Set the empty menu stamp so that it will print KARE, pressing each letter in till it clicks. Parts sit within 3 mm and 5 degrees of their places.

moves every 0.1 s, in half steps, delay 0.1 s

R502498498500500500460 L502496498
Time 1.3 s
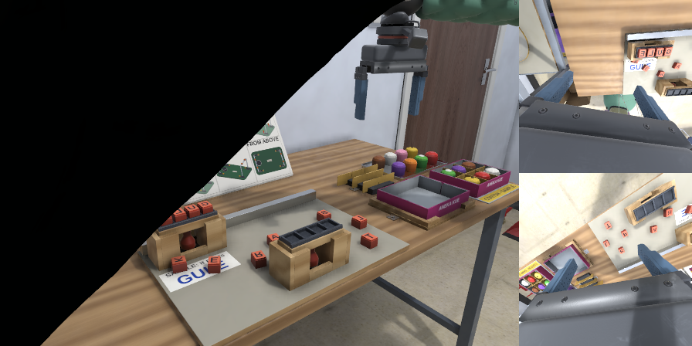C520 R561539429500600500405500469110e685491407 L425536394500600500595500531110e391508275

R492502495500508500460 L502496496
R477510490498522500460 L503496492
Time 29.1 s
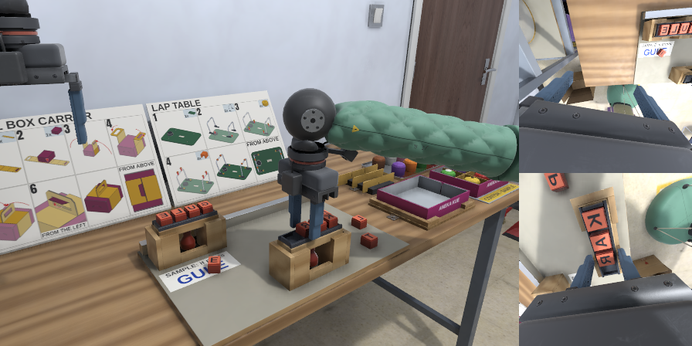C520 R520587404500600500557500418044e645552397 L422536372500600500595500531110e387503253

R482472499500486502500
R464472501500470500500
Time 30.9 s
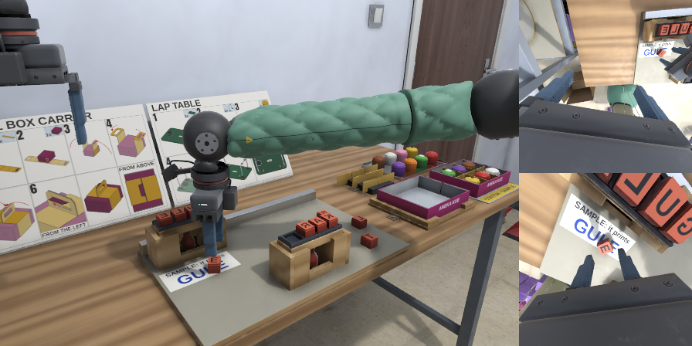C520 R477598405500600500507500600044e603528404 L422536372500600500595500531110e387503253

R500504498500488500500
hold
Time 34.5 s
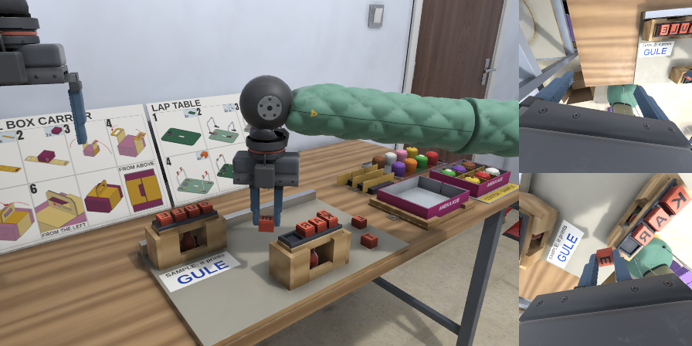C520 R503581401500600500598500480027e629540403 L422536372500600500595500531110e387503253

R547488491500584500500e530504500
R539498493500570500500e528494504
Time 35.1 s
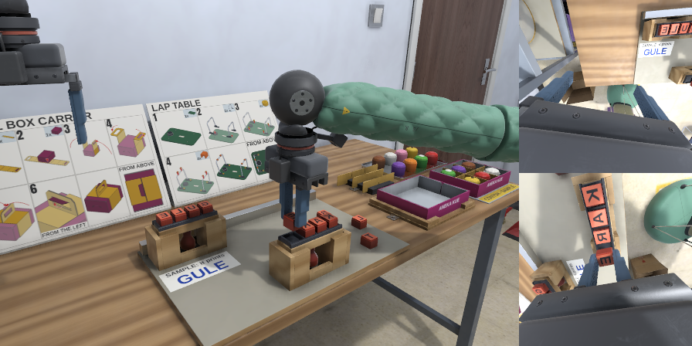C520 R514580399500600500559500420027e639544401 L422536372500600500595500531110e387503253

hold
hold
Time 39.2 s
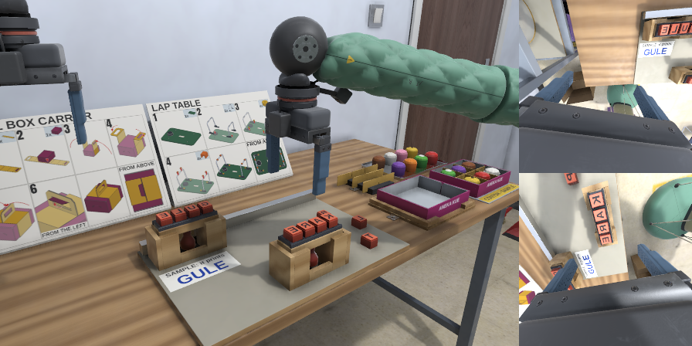C520 R514560399500600501558501418110e638530408 L422536372500600500595500531110e387503253

hold
hold
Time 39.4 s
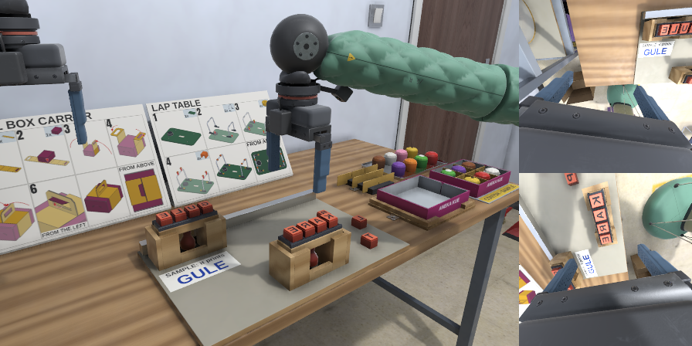C520 R514560400500600500558501418110e638530408 L422536372500600500595500531110e387503253

hold
R502498498
R502500498
hold
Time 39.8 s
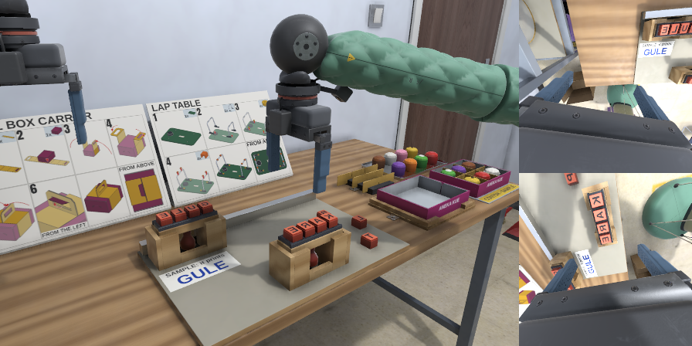C520 R514560399500600500558500419110e638530408 L422536372500600500595500531110e387503253

hold
hold
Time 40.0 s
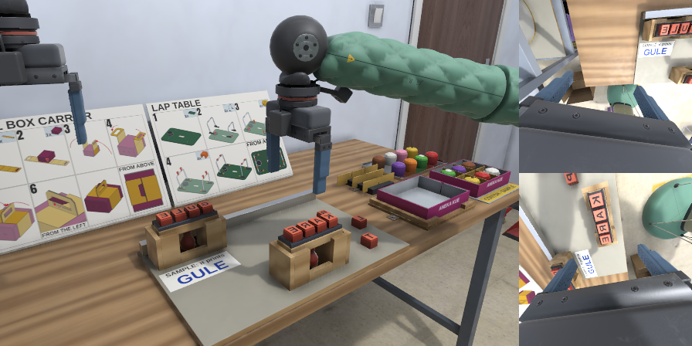C520 R514560399500600500558500419110e638530408 L422536372500600500595500531110e387503253

hold
hold
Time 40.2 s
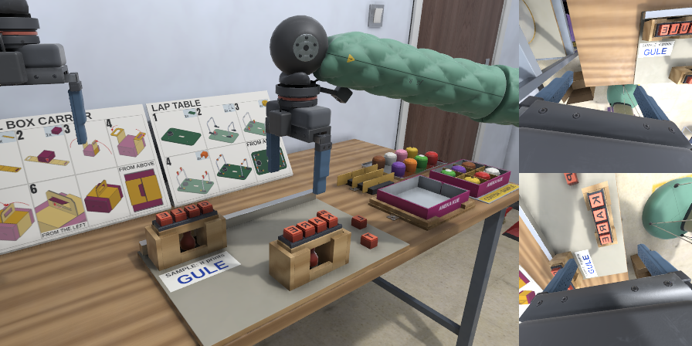C520 R514560399500600500558500419110e638530408 L422536372500600500595500531110e387503253

hold
hold
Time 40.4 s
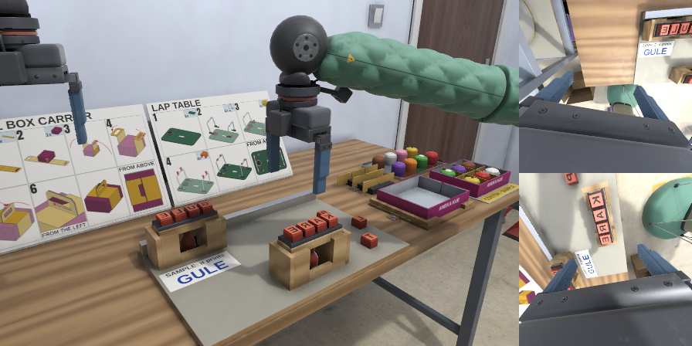C520 R514560399500600500558500419110e638530408 L422536372500600500595500531110e387503253

hold
hold
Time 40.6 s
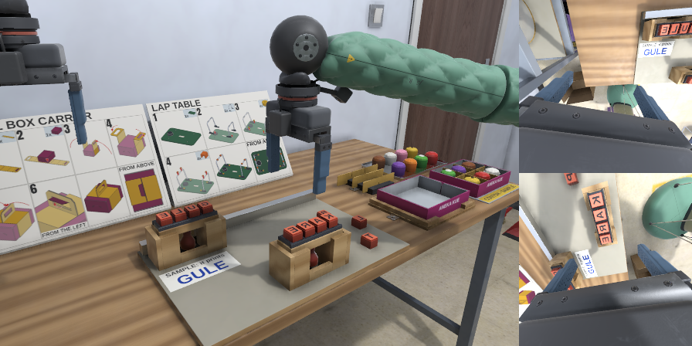C520 R514560399500600500558500419110e638530408 L422536372500600500595500531110e387503253

done
